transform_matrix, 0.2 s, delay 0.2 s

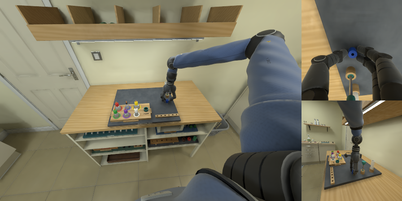R 754 -431 45, 1 2 -100, 46 89 2, 26, tips 0 -24 177, 15 24 178, -15 24 178. Base. Head -20 41. Camera 136 -37 673, 70 -26 -66, -34 -94 0
matrix: -0.887 0.461 0.006 0.754 0.461 0.887 0.020 -0.431 0.004 0.020 -1.000 0.045; gripper: 0.026; thumb: 0.000 -0.024 0.177; index: 0.015 0.024 0.178; middle: -0.015 0.024 0.178
base: 0.000 0.000 0.000
head: -0.352 0.718

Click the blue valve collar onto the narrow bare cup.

matrix: -0.887 0.461 0.008 0.754 0.461 0.887 0.021 -0.430 0.003 0.022 -1.000 0.045; gripper: 0.002; thumb: 0.000 -0.016 0.177; index: 0.015 0.018 0.178; middle: -0.015 0.018 0.178
